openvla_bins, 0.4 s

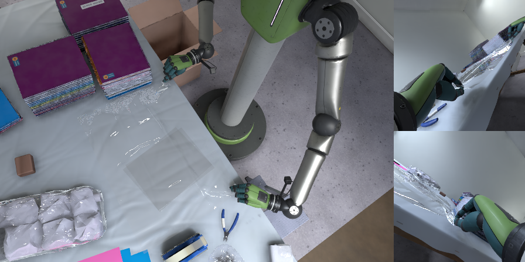R -135 -224 1318, -70 61 38, -46 2 -89, 0, tips 15 41 125, 17 52 126, 7 45 63, -10 43 56, -22 42 51. L 140 222 1158, -78 3 63, 55 50 67, 0, tips 12 -40 125, 17 -51 126, 7 -45 63, -10 -43 56, -22 -42 51. Camera 1163, 9 -39 -92

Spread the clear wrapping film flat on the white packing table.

128 128 128 128 128 128 13 127 111 131 125 146 131 128 128 133 128 127 134 128 126 134 128 128 128 128 126 129 14 128 146 131 125 109 131 128 131 136 128 132 134 128 131 133
